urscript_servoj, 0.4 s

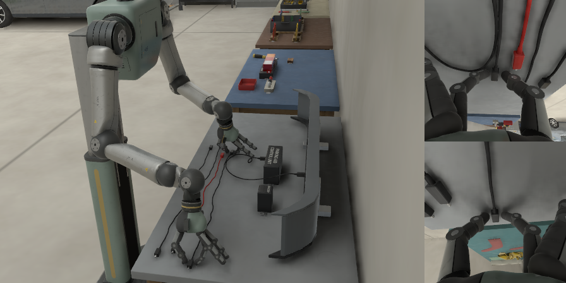R joints -3 21 22 85 -7 -81 -14, 419 -588 19, 3 -36 -93, 100 1 2, 20, tips 0 -19 144, 23 102 129, 0 18 146, -23 101 130. L joints 7 18 -46 99 3 -103 33, 404 146 19, 6 34 -94, -99 15 -1, 20, tips 0 20 145, 23 -103 129, 0 -18 146, -23 -103 129. Torso joints 938. Base. Camera 754 -1608 896, -22 88 -42, 97 22 -4
servoj([-0.0595, 0.3584, 0.3760, 1.4890, -0.1222, -1.4066, -0.2364]) # right
rq_move(215) # right
set_thumb([0.000, -0.019, 0.144]) # right
set_index([0.023, 0.102, 0.129]) # right
set_middle([0.000, 0.018, 0.146]) # right
set_ring([-0.023, 0.101, 0.130]) # right
servoj([0.1186, 0.3111, -0.8051, 1.7330, 0.0480, -1.7903, 0.5821]) # left
rq_move(214) # left
set_thumb([0.000, 0.020, 0.145]) # left
set_index([0.023, -0.103, 0.129]) # left
set_middle([0.000, -0.018, 0.146]) # left
set_ring([-0.023, -0.103, 0.129]) # left
set_torso([0.938])
set_base([0.000, 0.000, 0.0000])

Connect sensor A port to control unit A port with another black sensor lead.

servoj([-0.0606, 0.3559, 0.3809, 1.4976, -0.1249, -1.4133, -0.2380]) # right
rq_move(237) # right
set_thumb([0.000, -0.014, 0.145]) # right
set_middle([0.000, 0.012, 0.146]) # right
set_ring([-0.023, 0.103, 0.129]) # right
servoj([0.1163, 0.3141, -0.8024, 1.7445, 0.0484, -1.7953, 0.5812]) # left
rq_move(238) # left
set_thumb([0.000, 0.013, 0.145]) # left
set_middle([0.000, -0.012, 0.146]) # left
set_base([0.000, 0.000, -0.0001])
